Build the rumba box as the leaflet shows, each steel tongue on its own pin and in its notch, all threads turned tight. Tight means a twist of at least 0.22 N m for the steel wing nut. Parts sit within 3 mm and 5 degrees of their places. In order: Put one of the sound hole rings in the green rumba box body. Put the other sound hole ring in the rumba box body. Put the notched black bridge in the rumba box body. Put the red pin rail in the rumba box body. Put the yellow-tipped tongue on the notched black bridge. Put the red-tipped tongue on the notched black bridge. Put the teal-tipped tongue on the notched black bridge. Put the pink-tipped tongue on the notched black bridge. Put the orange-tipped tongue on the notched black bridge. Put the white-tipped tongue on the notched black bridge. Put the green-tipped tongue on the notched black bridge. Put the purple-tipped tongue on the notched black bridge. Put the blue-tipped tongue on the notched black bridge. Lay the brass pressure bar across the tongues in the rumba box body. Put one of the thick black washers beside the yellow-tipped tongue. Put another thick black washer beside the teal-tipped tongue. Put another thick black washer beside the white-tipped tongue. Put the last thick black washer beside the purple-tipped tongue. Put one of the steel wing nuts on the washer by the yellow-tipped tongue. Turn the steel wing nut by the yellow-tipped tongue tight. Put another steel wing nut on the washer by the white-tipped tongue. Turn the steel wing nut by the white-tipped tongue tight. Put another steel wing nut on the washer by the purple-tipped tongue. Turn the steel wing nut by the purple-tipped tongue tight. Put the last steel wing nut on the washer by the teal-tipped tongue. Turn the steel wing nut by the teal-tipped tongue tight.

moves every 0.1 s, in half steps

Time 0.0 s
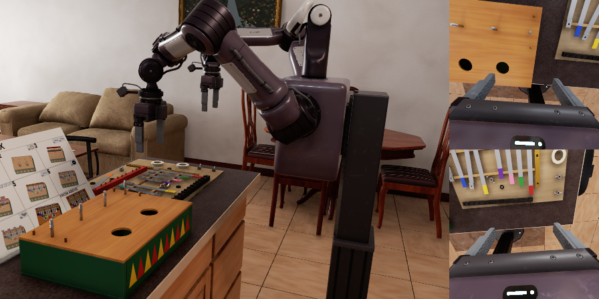C515 R489561654500600500531500595110e565488655 L451575539500600500532500595110e493492477

R502498498 L502498498
R502494498 L502494498
R502486498e492486499 L502486498e497488506
R502472498e494472499 L502472498e495472503
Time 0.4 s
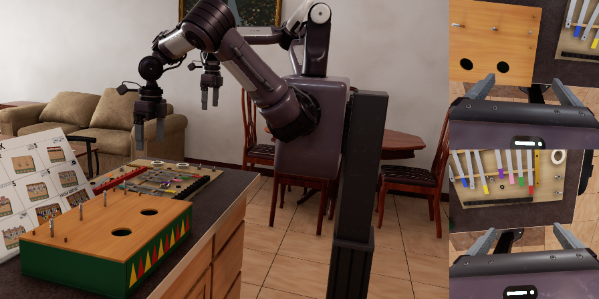C515 R489559654500600500532500595110e565487654 L451572539500600500532500595110e493491477

R502460498e494460499 L502460498e497462504
R504450499e493456495 L504450499e499458506
R502446498e493456493 L502448498e499456506
R503452496e492458497 L502454498e499458506
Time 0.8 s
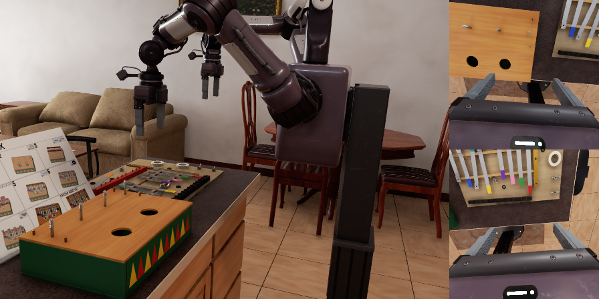C515 R489548654500600500532500595110e565477654 L451562539500600500532500595110e493481477

R503460496e492460499 L502460498e497460506
R502462498e492460499 L502460498e495462505
R502458500e492458497 L502458498e497460506
R502456498e492460497 L502458498e497460506
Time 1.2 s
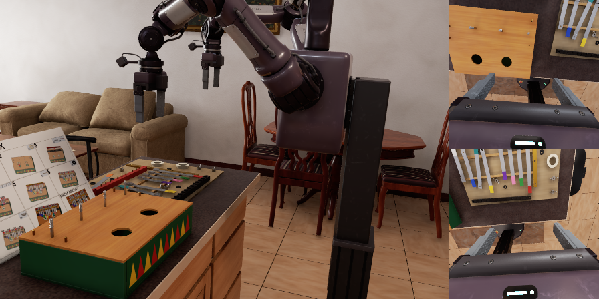C515 R489539655500600500532500595110e565468654 L451553539500600500532500595110e493472477

R503460496e492462499 L502460498e497462506
R502462498e492462499 L502462498e495462505
R502460498e492460499 L502460498e495462505
R502458498e492460499 L502460498e497460506
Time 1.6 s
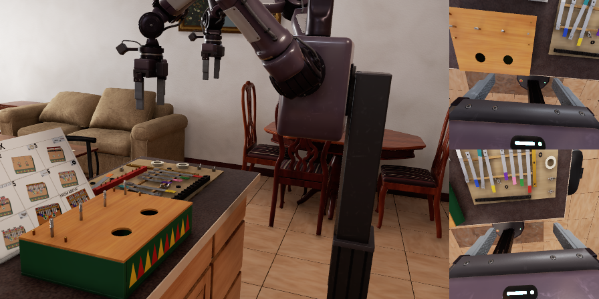C515 R489532654500600500532500595110e565459654 L451545539500600500532500595110e493463477

R502464498e494462501 L502464498e495462505
R504476499e493470503 L502476498e493470505
L502490498
R502498498
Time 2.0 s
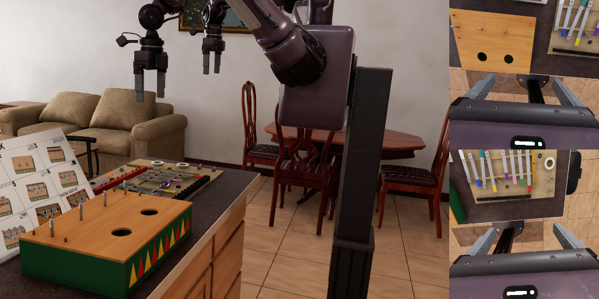C515 R489527654500600500531500595110e565453655 L451540539500600500532500595110e493457477

hold
hold
hold
B500500501
B500498508
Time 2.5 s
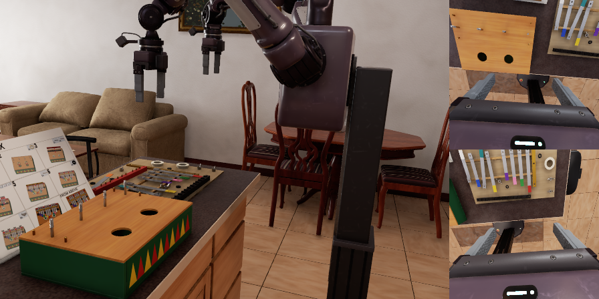C515 R489527654500600500531500595110e565453655 L451540539500600500532500595110e493457477

B501494521
B502489536
B502485548
B502483558
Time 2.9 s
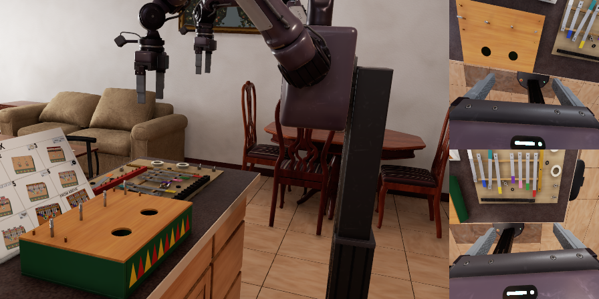C515 R479527649500600500522500598110e555453657 L452540530500600500522500598110e501457473

B503481566
B504479570
B504479571
B504481568
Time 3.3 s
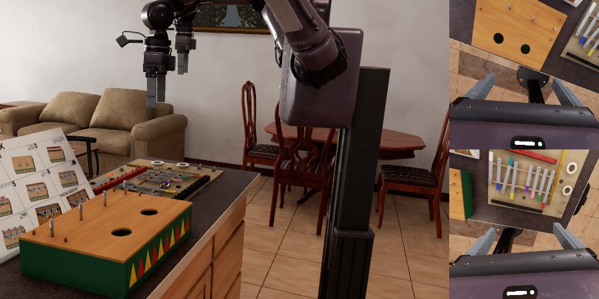C515 R461527635500600500501500600110e533453659 L460540514500600500501500600110e519457467

B503483562
B502485553
B502488542
L506498499 B501491528
